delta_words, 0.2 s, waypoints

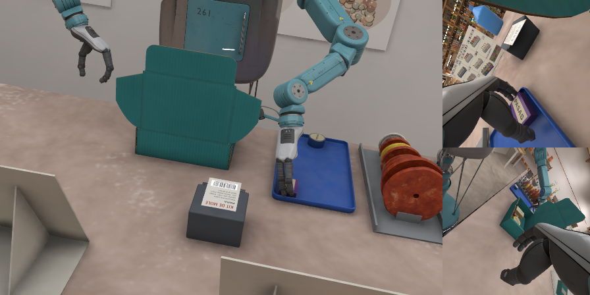R -297 606 1400, -7 98 -19, 94 0 -34, 54, tips 15 12 124, 21 81 125, 4 81 125. L 256 714 1112, 27 96 -6, 21 0 98, 77, tips 15 -1 125, 21 -95 126, 4 -92 125. Base. Camera 747, 6 50 87, 99 -12 0

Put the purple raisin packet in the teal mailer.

R right 0t500500500i500500500m500500500 L right 2 down 8 away 6 tipaway 0 close 1t500500500i500502500m500500500 B500500500
